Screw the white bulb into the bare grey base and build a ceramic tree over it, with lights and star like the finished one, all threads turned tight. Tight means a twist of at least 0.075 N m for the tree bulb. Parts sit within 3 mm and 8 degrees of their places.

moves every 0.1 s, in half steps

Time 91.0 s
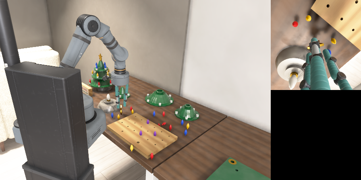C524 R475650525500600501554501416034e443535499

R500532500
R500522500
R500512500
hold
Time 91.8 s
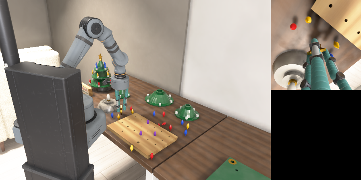C524 R476656525500600501553501415027e445538500

hold
hold
hold
hold
hold
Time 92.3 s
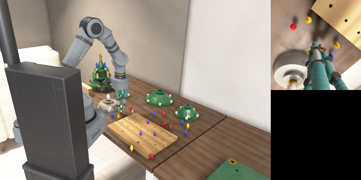C524 R476656525500600501553501415015e445538500

R500486500
R499470497
R501448483
R502434461498500499500
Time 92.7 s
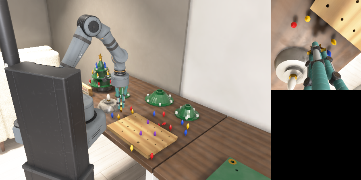C524 R476650524500600502553501415015e442534497

R506438428
R511452397
R513476379
R512498370497500501500
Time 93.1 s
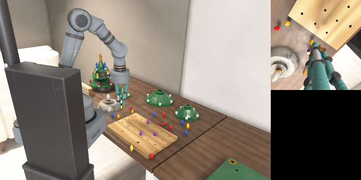C524 R478640504501600502553501415015e436527485

R511516378e505498459
R510526390
R508534414
R507536440
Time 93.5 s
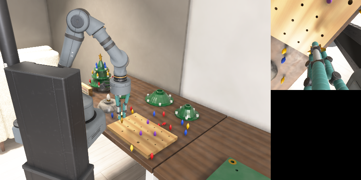C524 R480644480501600502553501415015e439528477

R505532465
R501522483
R499512493
hold
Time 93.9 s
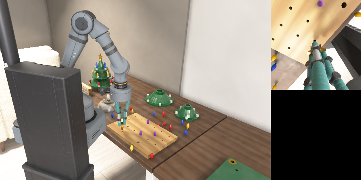C524 R481650475501600501553500415015e443529476

hold
hold
R500502500501500498500
R500506500
R500508500499500497500
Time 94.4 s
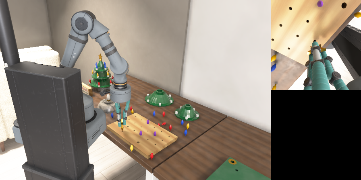C524 R481650475502600501553500415015e443530475

R502508501
R499510502
R500510500
R500510500
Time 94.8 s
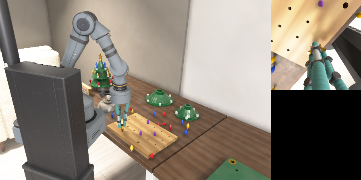C524 R481652475503600500553499415015e445530476

R500510500
R500510500
R500508500
R500506500
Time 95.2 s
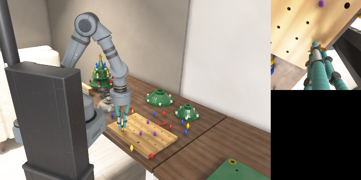C524 R481655475503600500553499415015e447531476

hold
hold
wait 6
R500500500500500500518
hold
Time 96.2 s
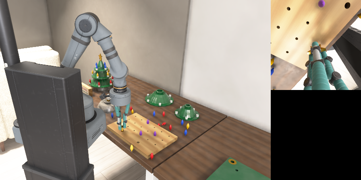C524 R481655475503600500553499415015e447531476

hold
hold
hold
hold
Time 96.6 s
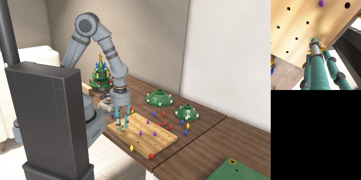C524 R481655475503600500553499415033e447531476

hold
hold
R500490500
R500476500
R498460504
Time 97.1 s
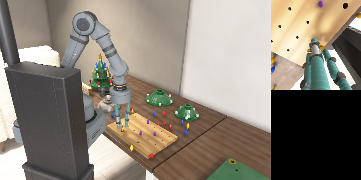C524 R481651475503600500553499415033e445530476

R491450509499502502496
R477454527
R460466550500502500500
R441482572502504501500
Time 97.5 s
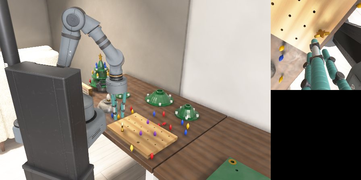C524 R474642484503600500552498415029e433526478

R429496589501506503500
R424508595501506503500
R424514595501506503500e472508514
R422522595
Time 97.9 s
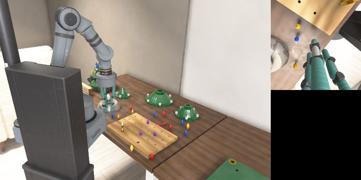C524 R458644504502600499548498412029e425526481

R424526591504504502500
R436528585504506502500
R443528573
R454526558504502502500
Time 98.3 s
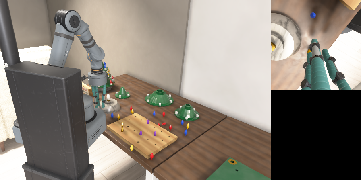C524 R445649519501600499545499411029e422530490

R465524544504502502500
R478520530504502502500
R490514517
R497508507
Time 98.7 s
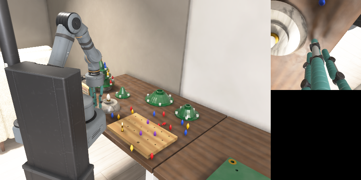C524 R440654526501600500544500410029e422532496

R499502502
hold
hold
R500512500
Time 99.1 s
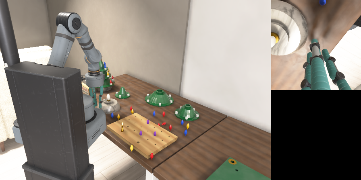C524 R440654527501600501544500410029e422532496

R500522500
R500530500
R502532501
R500526500
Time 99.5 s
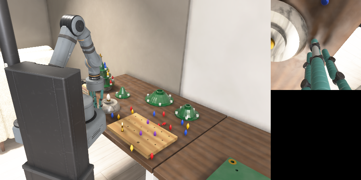C524 R440661527500600500544500410029e424536500

R500518500
hold
R500502500
R500500500
R500500500500500500484
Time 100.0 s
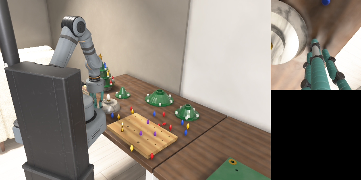C524 R440662527500600501544500410029e425537501

hold
hold
hold
hold
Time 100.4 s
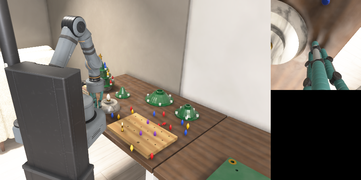C524 R440662527500600501544500410017e425537501

hold
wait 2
R500488500
R504472500500502500500
R517450497500506500500
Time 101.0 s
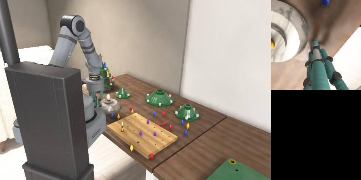C524 R440659527501600501544500410017e424535499

R536432494500512500500
R568430491499520502500
R597436489499530502500
R618450487497536501500
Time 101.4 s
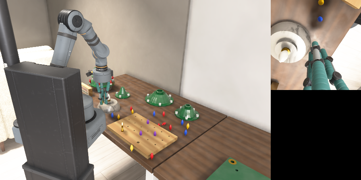C524 R454644525500600502530502405017e426529492

R627464485498538499500
R630476484498540499500
R632484485498540499500
R634490485500540500500e583522515
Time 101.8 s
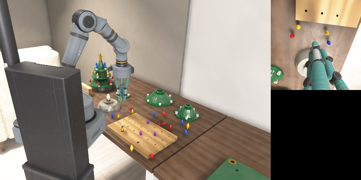C524 R482638522500600500501500400017e442530495

R633496483501540498500e585528512
R631500482501538498500
R630504484501540498500
R632510485501540498500
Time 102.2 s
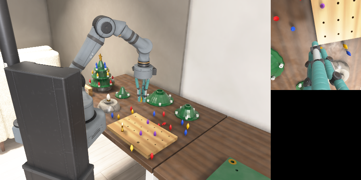C524 R511638518499600500471500404017e463537497

R632512485502538496500
R629514486502538496500
R629518486502540496500
R629526486502540496500
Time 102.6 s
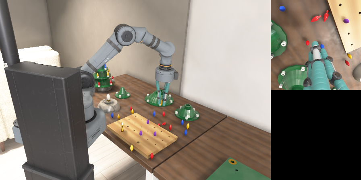C524 R539641515499600500444500417017e487547498

R627530487502538496500
R613532487502532496500
R599534490502528496500
R576536492502522496500
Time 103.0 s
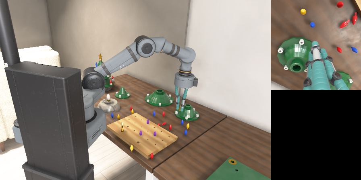C524 R564648511499600500425500434017e509560497

R554536496502516496500
R530530501502510496500
R514520504
R503510503
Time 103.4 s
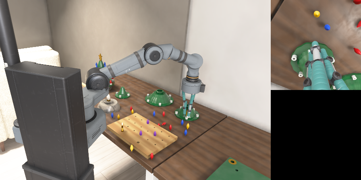C524 R572654511501600501419501441017e516567496

R502504501500500500500
hold
R500500500
hold
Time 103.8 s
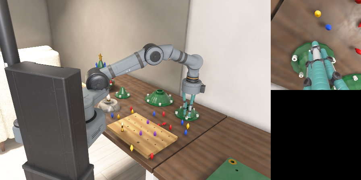C524 R572655511501600501419501441017e516567496

R497504501
R500508500
R500510500
R500510500
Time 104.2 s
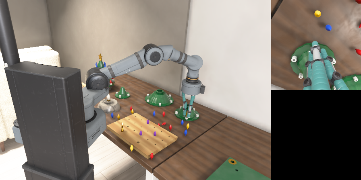C524 R572656511501600501419501441017e516568496

R500512500
R500512500
R500510500
R500508500
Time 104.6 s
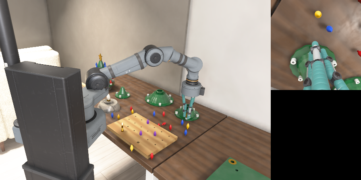C524 R572658511500600501419501441017e517569496

R500506500
hold
hold
hold
R500500500500500500512
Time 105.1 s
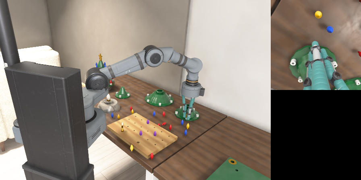C524 R572659511501600501419501441017e517569496

hold
hold
hold
hold
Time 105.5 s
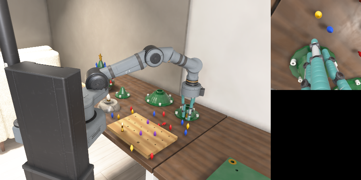C524 R572659511501600501419501441029e517569496

hold
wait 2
R499486502e491498500
R498470504500498500500
R492448512499494497500
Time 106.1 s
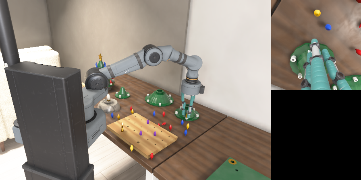C524 R572655511501600501420501440029e516568497

R488430523499488497536
R473424551498474499500
R460428579497462497500
R449444598495452496500
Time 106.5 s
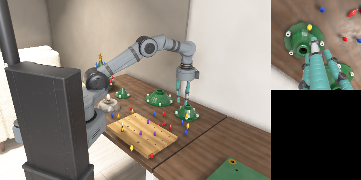C524 R565639525504600500436503424044e509559502

R443462608495446496500
R441482612495444496500
R440496613494444495500
R442504614494444495500
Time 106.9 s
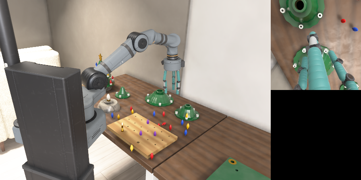C524 R552635549508600498473500404065e499556515

R443510613493446497500
R449516598495452498500
R458520584495458496500
R465522568497466497500
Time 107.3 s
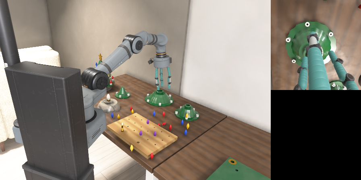C524 R541639570512599496509495400065e493562528

R473520551498474499500
R485518533500484500500
R494514519500492500500
hold
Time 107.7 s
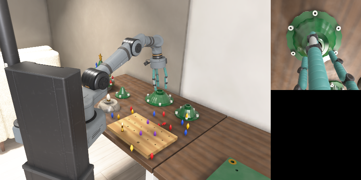C524 R537642576513599496519494402065e491567533

hold
hold
R500500500
R500502500
R500510500
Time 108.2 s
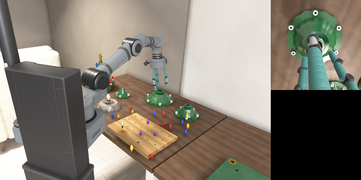C524 R537643576513599497519494402065e491567533

R500516500
R500522500
R500524500
R500520500
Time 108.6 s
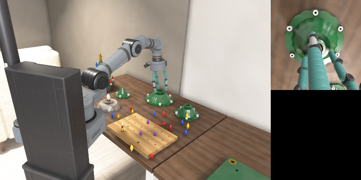C524 R537647576513599496519494402065e491568533

R502514501
R500508500
hold
hold
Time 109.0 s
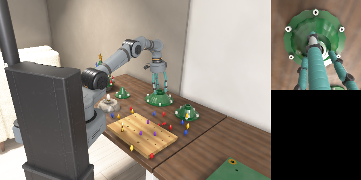C524 R537649576513599496519494402065e491569533

R500498500500500500476
hold
R502500501
hold
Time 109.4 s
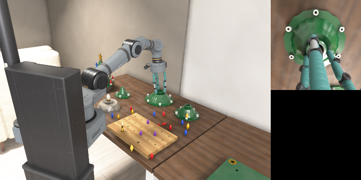C524 R538649576513599496519494402053e491569533

hold
hold
hold
hold
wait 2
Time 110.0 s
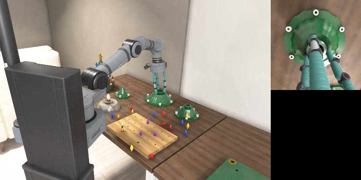C524 R538649576513599496519494402050e491569533

R500488500
R496474498
R485450495
R468428488
